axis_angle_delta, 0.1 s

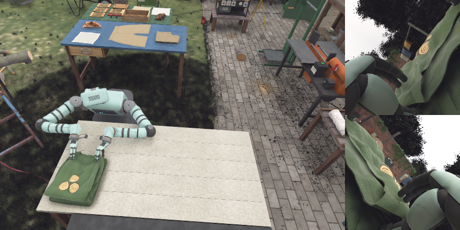R 673 -73 59, 68 1 -74, 71 26 65, 48, tips 12 9 105, 18 69 105, 4 69 105. L 673 112 60, 68 1 -74, -71 25 -65, 47, tips 12 -10 104, 18 -69 105, 3 -70 105. Base. Camera 1439 615 1372, -69 -2 -73, -7 100 4

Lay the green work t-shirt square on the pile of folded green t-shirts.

right position: -1.1 -0.1 0.1; rotation: -0.34 0.37 -0.87 0.1; gripper: 4.8; thumb: 0.0 -0.1 0.0; index: 0.0 0.0 0.0; middle: 0.0 0.0 0.0
left position: -1.2 0.0 0.1; gripper: 4.8; thumb: 0.0 0.0 0.0; index: 0.0 0.0 0.0; middle: 0.0 0.0 0.0
